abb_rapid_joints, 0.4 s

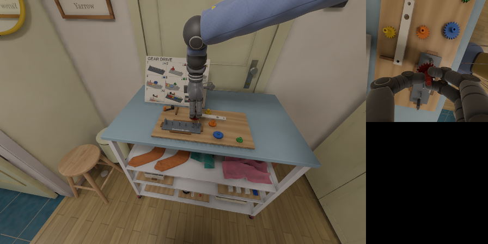R joints 125 12 -116 107 -64 28 -10, 677 63 103, -3 -2 -100, -97 -23 3, 1, tips 0 -15 158, 15 11 160, -15 7 158. Torso joints 562. Base. Camera 139 13 525, 74 15 -66, 19 -98 0
MoveAbsJ [124.7,11.8,-116.2,106.9,-63.7,28.5,-9.8], vmax, fine, tool0;
g_MoveTo 0.9;
Set_thumb [0.0,-14.6,158.0];
Set_index [15.2,10.6,160.1];
Set_middle [-15.2,7.2,158.4];
Set_torso [561.9];
Set_base [0.0,0.0,0.0];

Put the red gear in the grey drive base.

MoveAbsJ [122.9,3.5,-113.8,101.1,-63.6,29.6,-7.8], vmax, fine, tool0;
g_MoveTo 0.0;
Set_thumb [0.0,-12.3,157.0];
Set_index [15.2,6.6,158.1];
Set_middle [-15.2,6.9,158.3];
Set_base [0.0,0.1,0.0];
